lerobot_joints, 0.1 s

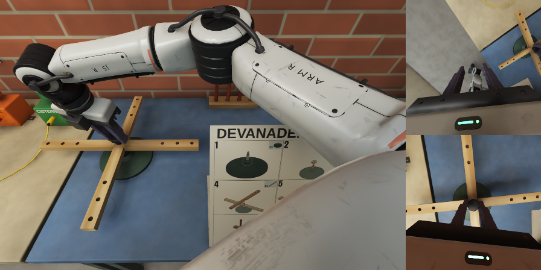R joints 97 -3 -105 58 -90 85 -74, 571 -6 103, 18 -18 -97, -71 -71 0, 34. L joints 129 62 -95 102 -64 115 -103, 380 330 345, 0 0 -100, 53 -85 0, 54. Torso joints 380. Base. Head -31 48. Camera 137 -41 507, 57 -34 -74, -52 -86 0
{"right_j1.pos": 96.7, "right_j2.pos": -3.1, "right_j3.pos": -104.6, "right_j4.pos": 58.3, "right_j5.pos": -90.5, "right_j6.pos": 84.8, "right_j7.pos": -73.8, "right_grip.pos": 26, "left_j1.pos": 129.5, "left_j2.pos": 62.0, "left_j3.pos": -94.6, "left_j4.pos": 101.7, "left_j5.pos": -64.4, "left_j6.pos": 115.1, "left_j7.pos": -103.1, "left_grip.pos": 43, "t1.pos": 380.3, "forward.pos": 0.0, "left.pos": 0.0, "turn_left.pos": 0.0, "pan.pos": -31.0, "tilt.pos": 48.1}

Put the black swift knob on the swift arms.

{"right_j1.pos": 96.0, "right_j2.pos": -6.1, "right_j3.pos": -104.8, "right_j4.pos": 52.3, "right_j5.pos": -89.3, "right_j6.pos": 87.6, "right_j7.pos": -65.2, "right_grip.pos": 19, "left_j1.pos": 129.4, "left_j2.pos": 61.9, "left_j3.pos": -94.6, "left_j4.pos": 101.6, "left_j5.pos": -64.4, "left_j6.pos": 115.1, "left_j7.pos": -103.1, "left_grip.pos": 43, "t1.pos": 380.1, "forward.pos": 0.0, "left.pos": 0.0, "turn_left.pos": 0.0, "pan.pos": -31.0, "tilt.pos": 48.1}
